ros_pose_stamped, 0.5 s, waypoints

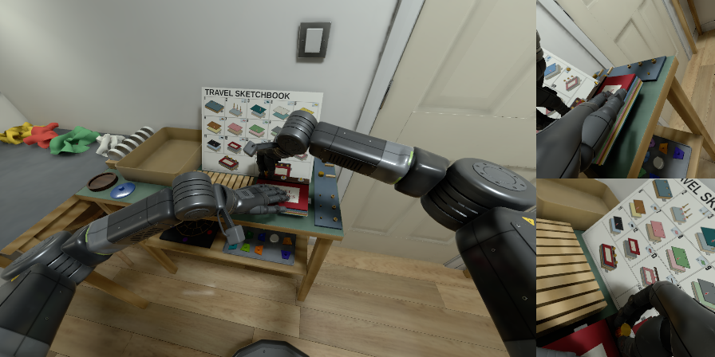R 600 45 877, 0 5 -100, 87 50 3, 7, tips 8 36 124, 24 55 124, 6 62 126, -10 42 56, -22 42 51. L 454 55 832, 9 -8 -99, -67 73 -12, 30, tips 56 -104 75, 27 -143 97, 4 -153 102, -18 -145 98, -40 -123 85. Base. Head 4 33. Camera 171 7 1257, 73 6 -68, 7 -100 -1
right_pose: {position: {x: 0.6000, y: 0.0450, z: 0.8768}, orientation: {x: -0.500, y: -0.866, z: -0.023, w: 0.014}}
right_gripper: {position: 0.0074}
right_thumb: {thumb_x: 0.0083, thumb_y: 0.0359, thumb_z: 0.1236}
right_index: {index_x: 0.0239, index_y: 0.0548, index_z: 0.1239}
right_middle: {middle_x: 0.0060, middle_y: 0.0617, middle_z: 0.1255}
right_ring: {ring_x: -0.0104, ring_y: 0.0422, ring_z: 0.0560}
right_little: {little_x: -0.0219, little_y: 0.0416, little_z: 0.0513}
left_pose: {position: {x: 0.4536, y: 0.0553, z: 0.8321}, orientation: {x: -0.363, y: 0.930, z: -0.054, w: 0.027}}
left_gripper: {position: 0.0297}
left_thumb: {thumb_x: 0.0559, thumb_y: -0.1035, thumb_z: 0.0749}
left_index: {index_x: 0.0271, index_y: -0.1432, index_z: 0.0965}
left_middle: {middle_x: 0.0044, middle_y: -0.1531, middle_z: 0.1020}
left_ring: {ring_x: -0.0180, ring_y: -0.1450, ring_z: 0.0976}
left_little: {little_x: -0.0397, little_y: -0.1227, little_z: 0.0850}
base: {forward: 0.0000, left: 0.0000, turn_left: 0.000}
head: {pan: 0.068, tilt: 0.571}

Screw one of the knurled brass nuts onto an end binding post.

right_pose: {position: {x: 0.6037, y: 0.0452, z: 0.8765}, orientation: {x: -0.595, y: -0.804, z: -0.019, w: 0.014}}
right_gripper: {position: 0.0000}
right_thumb: {thumb_x: 0.0229, thumb_y: 0.0557, thumb_z: 0.1169}
right_index: {index_x: 0.0218, index_y: 0.0487, index_z: 0.1218}
right_middle: {middle_x: 0.0052, middle_y: 0.0463, middle_z: 0.1184}
right_ring: {ring_x: -0.0106, ring_y: 0.0424, ring_z: 0.0556}
right_little: {little_x: -0.0214, little_y: 0.0416, little_z: 0.0513}
left_pose: {position: {x: 0.4519, y: 0.0588, z: 0.8209}, orientation: {x: -0.364, y: 0.931, z: -0.024, w: 0.010}}
left_gripper: {position: 0.0147}
left_thumb: {thumb_x: 0.0560, thumb_y: -0.1039, thumb_z: 0.0752}
left_index: {index_x: 0.0272, index_y: -0.1432, index_z: 0.0965}
left_middle: {middle_x: 0.0048, middle_y: -0.1313, middle_z: 0.1206}
left_ring: {ring_x: -0.0179, ring_y: -0.1444, ring_z: 0.0982}
left_little: {little_x: -0.0400, little_y: -0.1220, little_z: 0.0856}
base: {forward: 0.0000, left: -0.0001, turn_left: 0.000}
